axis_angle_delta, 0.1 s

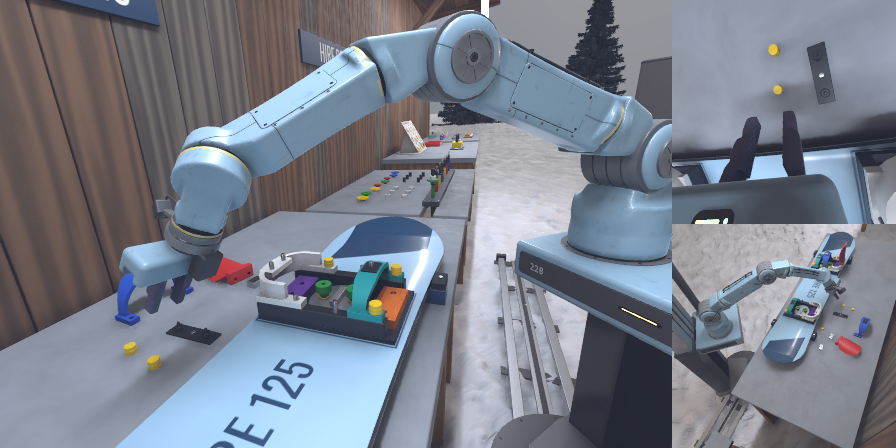R 828 -41 108, 44 -21 -87, -68 -72 -17, 27. Base. Camera 715 425 325, -25 -92 -30, -96 28 -7

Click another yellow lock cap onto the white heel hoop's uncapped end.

position: 1.9 0.3 -2.3; rotation: -0.44 0.14 0.89 13.5
base: 0.0 0.0 0.0
